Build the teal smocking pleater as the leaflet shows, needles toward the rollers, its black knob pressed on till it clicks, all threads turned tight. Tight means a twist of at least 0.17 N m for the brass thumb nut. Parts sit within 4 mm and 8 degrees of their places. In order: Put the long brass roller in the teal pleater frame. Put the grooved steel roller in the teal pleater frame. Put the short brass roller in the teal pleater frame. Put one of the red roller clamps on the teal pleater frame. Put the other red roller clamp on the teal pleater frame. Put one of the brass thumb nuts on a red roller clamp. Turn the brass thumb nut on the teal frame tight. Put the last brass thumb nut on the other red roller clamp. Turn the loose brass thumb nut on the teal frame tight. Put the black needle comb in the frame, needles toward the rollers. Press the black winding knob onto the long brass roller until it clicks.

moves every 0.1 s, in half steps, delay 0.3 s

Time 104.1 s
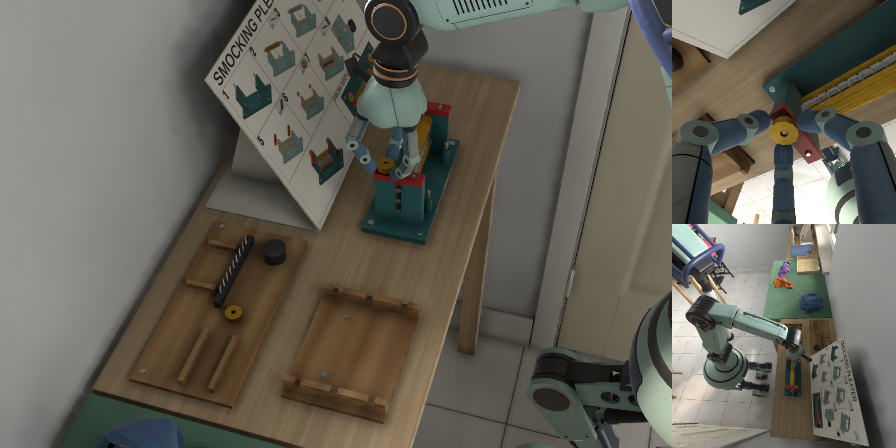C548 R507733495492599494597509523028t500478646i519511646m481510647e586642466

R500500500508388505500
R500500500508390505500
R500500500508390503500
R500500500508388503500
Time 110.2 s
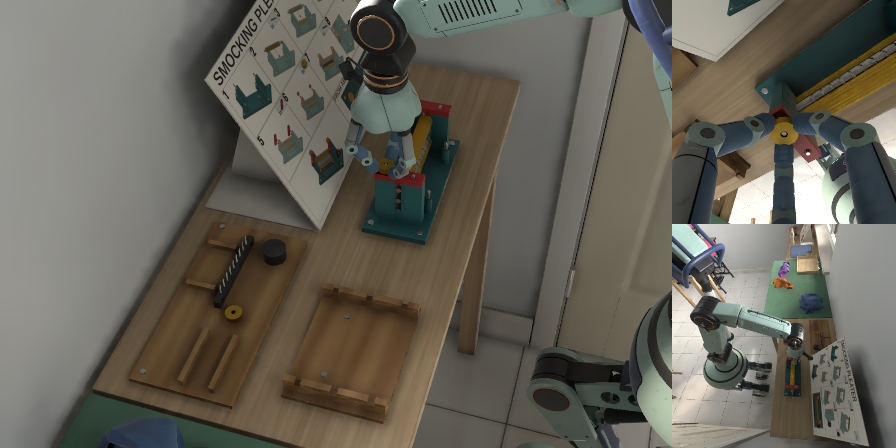C548 R506734495499600500600501501018t500483646i515508646m485509646e583643466

hold
R500498500500496500500t500507497i492495496m508494496
R500498500500494500500t500501500i500499500m501500500
R500498502500490500500t500498500i502501500m498501500
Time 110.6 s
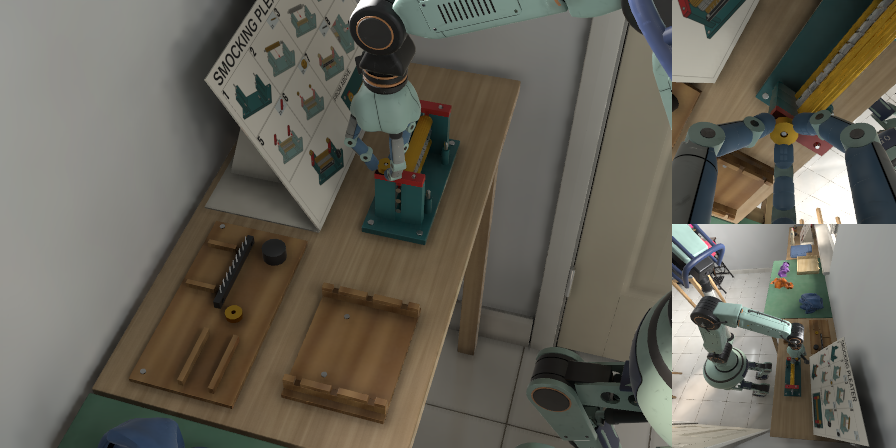C548 R506734495500600500598500481018t500483646i515509646m485508646e583643466

R500498500500480500500t500496500i503502500m497502500
R500498500500444500500
R500500500500408500500i502501500
R500500500500392500500t500498500i502501500m499501500
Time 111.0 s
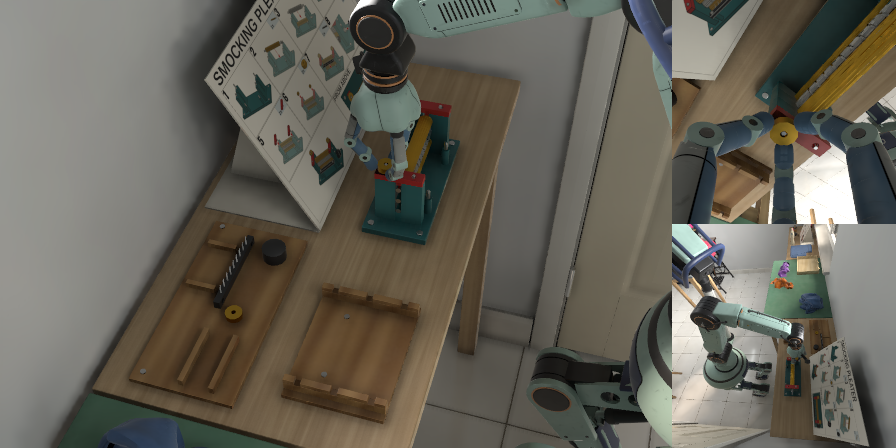C548 R506733496500600500599500487022t500481647i516510646m483510647e583643466

R500500500500390500500m499501500
R500500500498390500500m499501500
R500500500498388500500
R500500500500388500500i501500500m499500500
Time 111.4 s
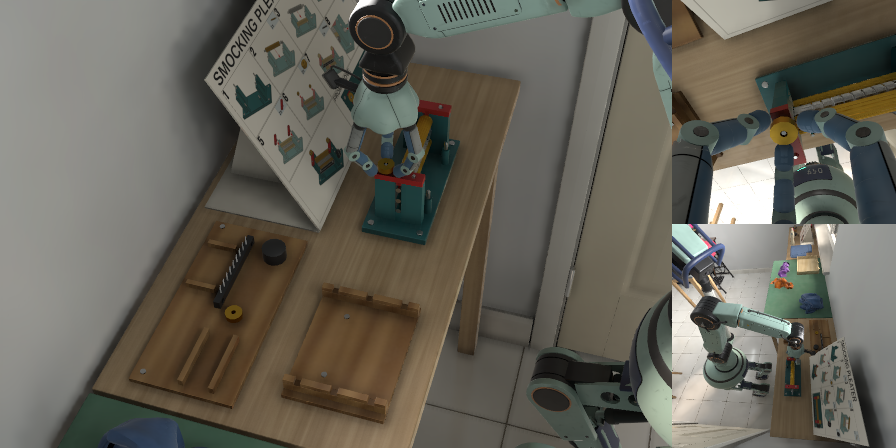C548 R506733496500600500586500552028t500478646i519511646m481511646e583643466

R502500500500388500500
R500500500498388500500
R500500500498390500500
R500500500500388500500
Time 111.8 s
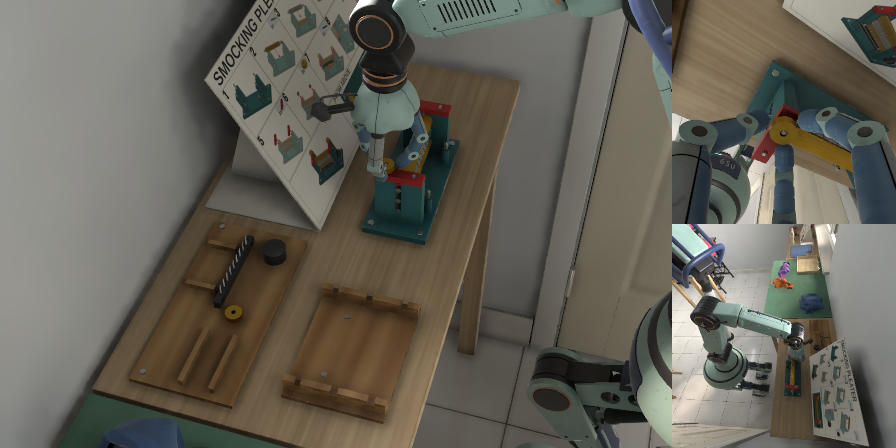C548 R506733495500600501519499598029t500477646i520511646m480512647e583643466

R500500500500388500500
R500500500498388500500
R500500500498390500500
R500500500500388500500
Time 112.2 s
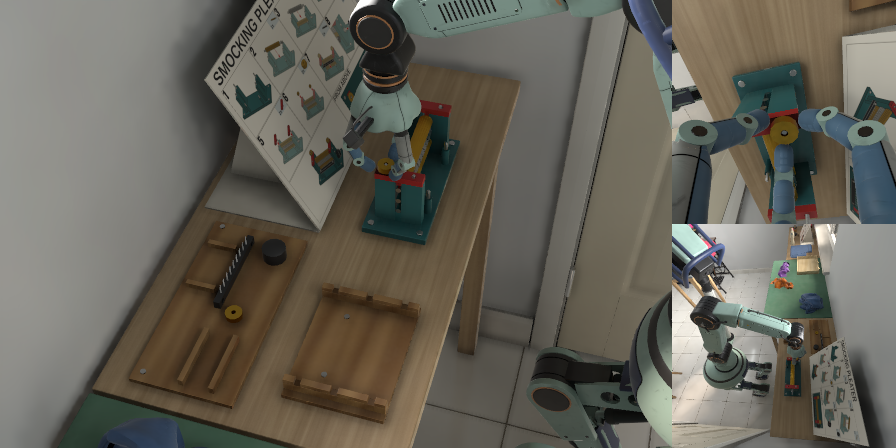C548 R506733495500600501440499580030t500477646i520511646m480511647e583643466

R500500500500388500500
R500500500500390500500
R500500500498388500500
R500500500498388500500
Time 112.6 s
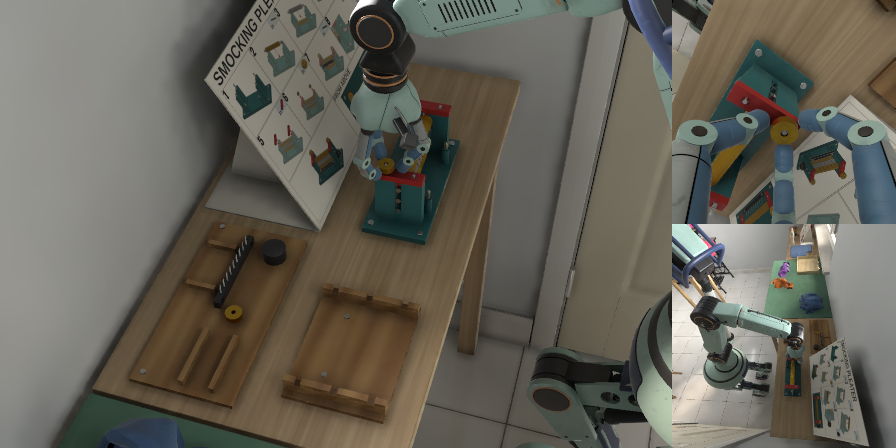C548 R506733495500600500400500510030t500477646i520511646m480511647e583643466

R500500500500386500500
R500500500500390500500
R500500500500390500500
R500500500500388502500
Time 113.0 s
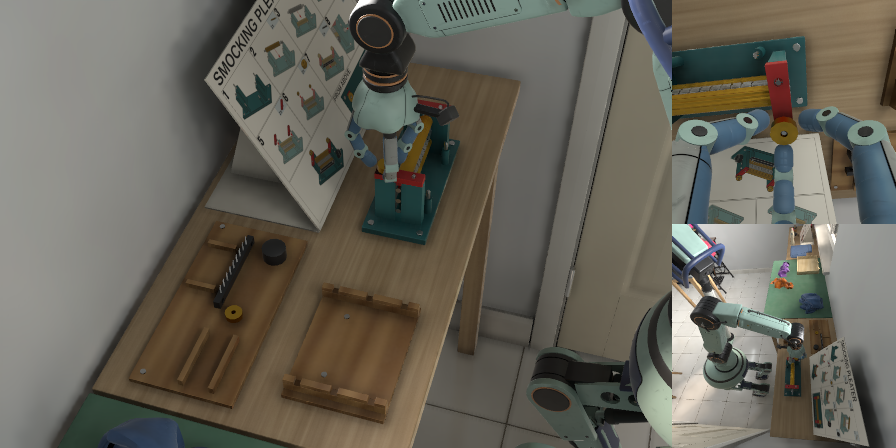C548 R506733495500600500426500432030t500477646i520511646m480511647e583643466

R500500500500386502500
R500500500500388500500
R500500500500388500500
R500500500500388500500
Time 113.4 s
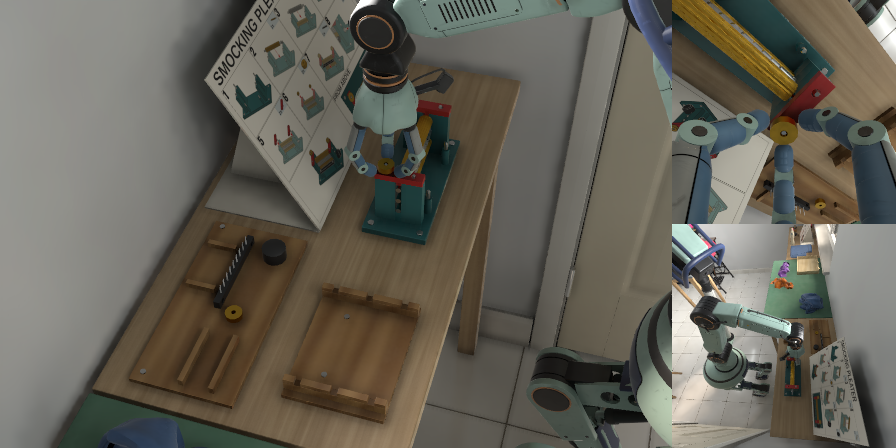C548 R506733495499600500500500400030t500477646i520511646m480511647e583643466

R500500500500394500500
R500500500500434500500
R500500500500478500500
hold
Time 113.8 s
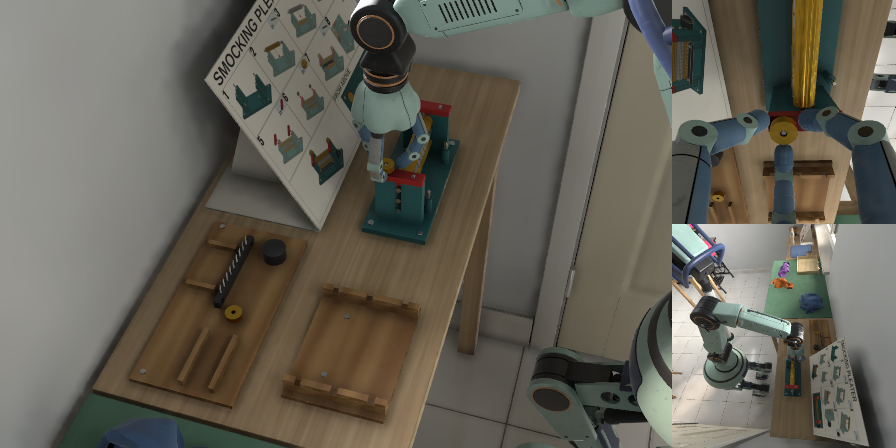C548 R506733495500600500574501433030t500477646i520511646m480511647e583643466

hold
Rt500505500i496498500m504498500
R500500500500502500500
R500500500500506500500t500505500m504498500
R500500500500510500500i496498500m504498500
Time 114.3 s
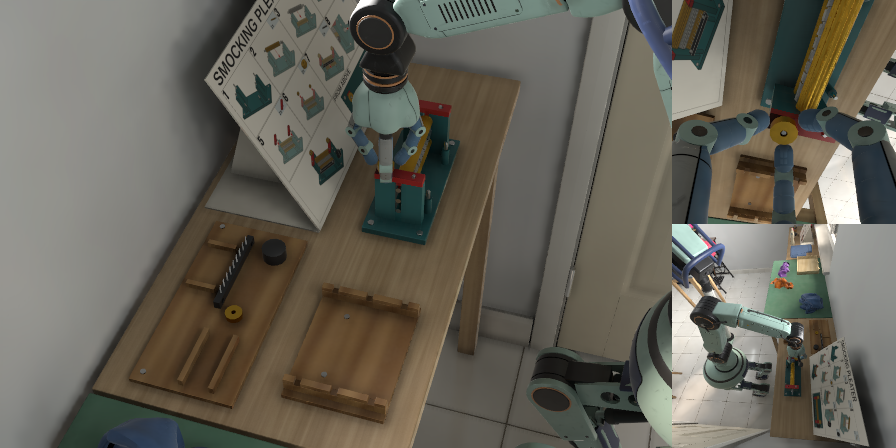C548 R506733495500600500585501448030t500477646i520511646m480511647e583643466

R500500500500518500500t500499500i496498500m504497500
R500500500500532500500t500503499i498499499m503498499
R500502500500566500500t500509496i491496495m509494495
R500502500500600500500t500513494i485492491m515491491
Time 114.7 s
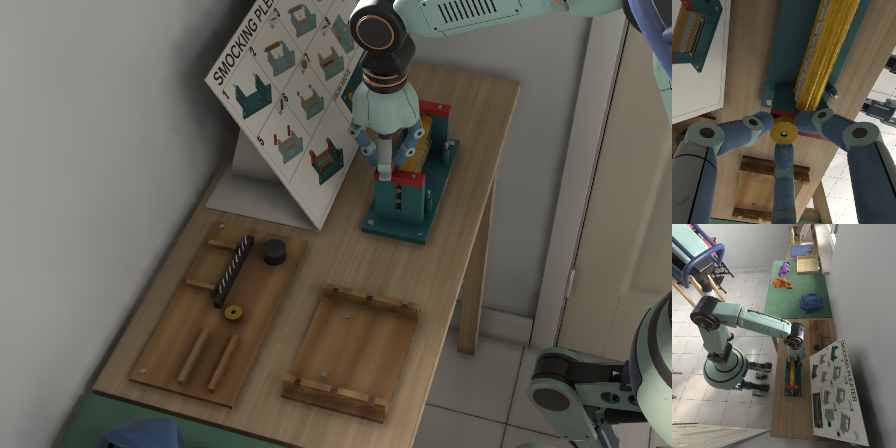C548 R506733495500600500583501445022t500481647i517510647m484510647e583643466

R500500500500616500500t500511495i487494493m513491492
R500500500500618500500t500511495i486493493m514490492
R500500500500618500500t500513494i484493491m515489490
R500500500500620498500i483492491
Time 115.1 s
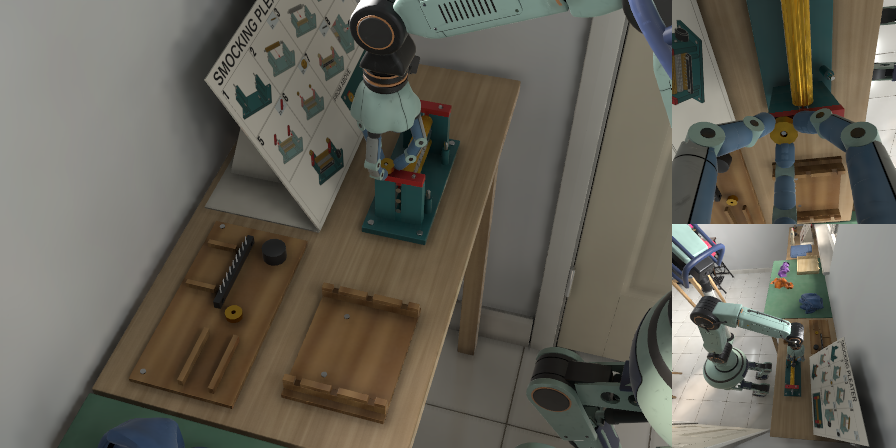C548 R506733495500600500549500413019t500483646i516508646m486510646e583643466

R500500500500620498500
R500500500500620500500
R500500500500618500500
R500500500500616500500
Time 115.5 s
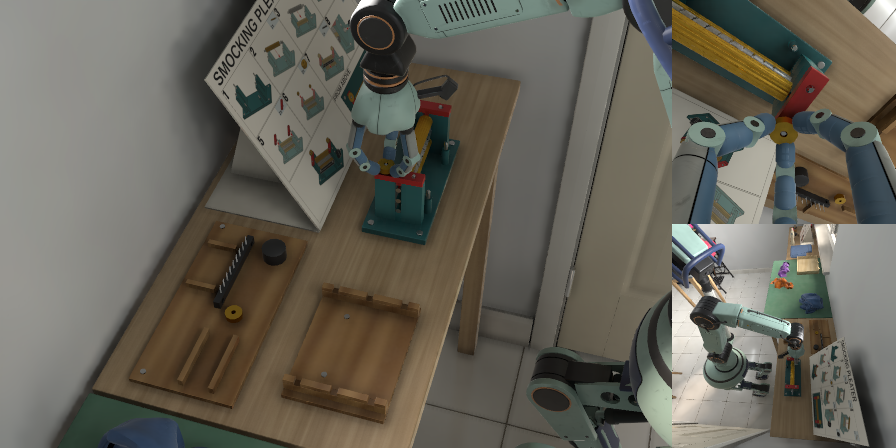C548 R506734495500600500464500407018t500483646i516508646m486510646e583643466

R500500500500620500500
R500500500500618500500
R500500500500620498500
R500500500500620498500
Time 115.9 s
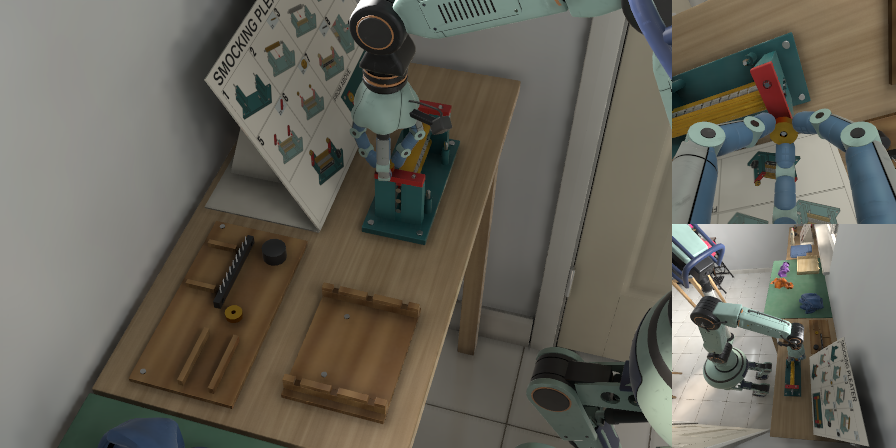C548 R506734495500600500405500469018t500483646i516508646m486510646e583643466

R502500500502618500500
R502500500502618500500
R500500500500620500500i483493492m515488491
R500502500500620500500
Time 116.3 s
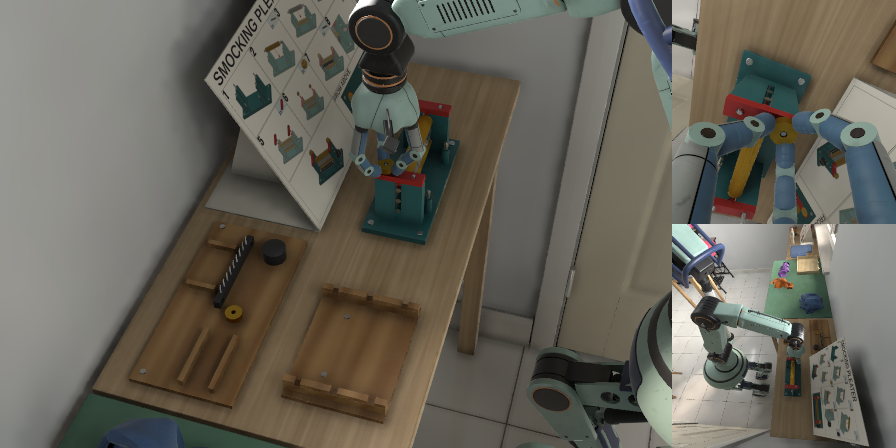C548 R506734495500600500416500555018t500483646i516508646m486510646e583643467

R500502500500620500500
R502502500502618500500
R502502500502620500500
R500502500500620500500
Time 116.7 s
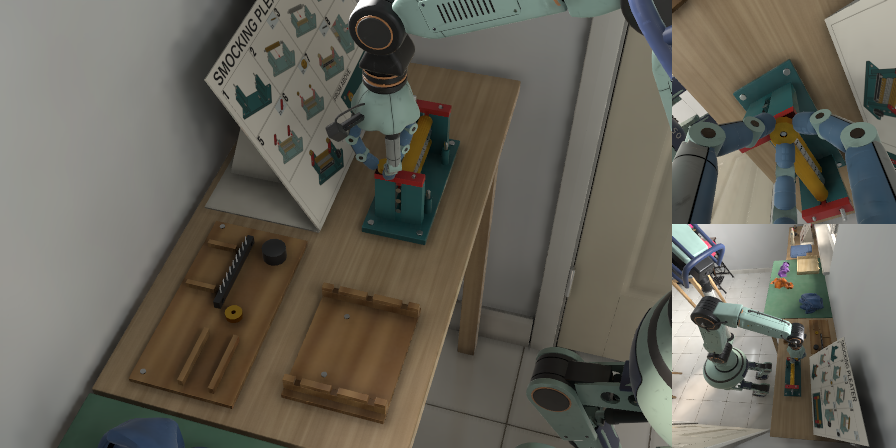C548 R506734495500600500489500599018t500483646i515508646m486509646e583643467

R500502500500620500500
R500502500500618500500
R500502500500620500500
R500502500500610498500
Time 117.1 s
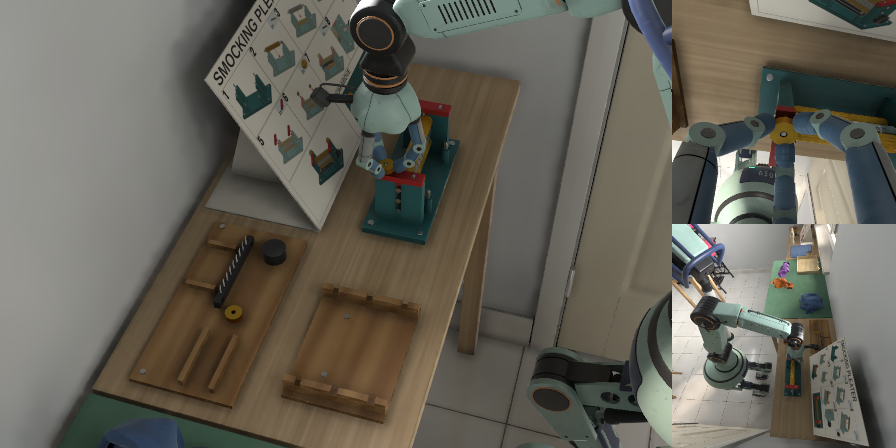C548 R506734496500600500570500571018t500483646i515509646m486509646e583643466

R500502500500570498500
hold
R500502500502504500500
hold
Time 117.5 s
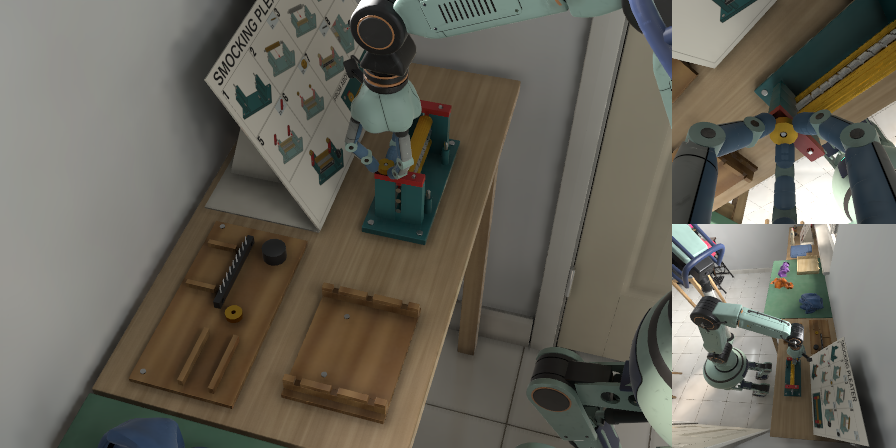C548 R506734496500600500600500494018t500483646i515508646m486509646e583643467

hold
R500502500500496500500t500510495i488494494m512491493
R500502500500494500500t500504498i496498498m504497498
R500502500500490500500t500499500i501501500m499501500
